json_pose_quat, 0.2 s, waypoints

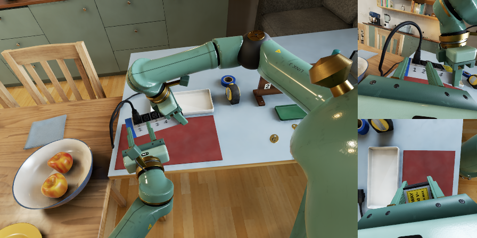R 552 -276 96, -26 -33 -91, -79 62 0, 50. L 598 -135 147, 79 -62 0, -62 -79 -1, 46. Camera 249 94 615, 43 -51 -75, -82 -56 -10
{"right": {"position": [0.552, -0.276, 0.096], "rotation": [0.191, 0.428, -0.878, 0.094], "gripper": 0.050}, "left": {"position": [0.598, -0.135, 0.147], "rotation": [0.228, 0.668, -0.233, 0.670], "gripper": 0.046}}

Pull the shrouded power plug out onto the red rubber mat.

{"right": {"position": [0.552, -0.276, 0.098], "rotation": [0.186, 0.429, -0.879, 0.092], "gripper": 0.040}, "left": {"position": [0.604, -0.140, 0.144]}}
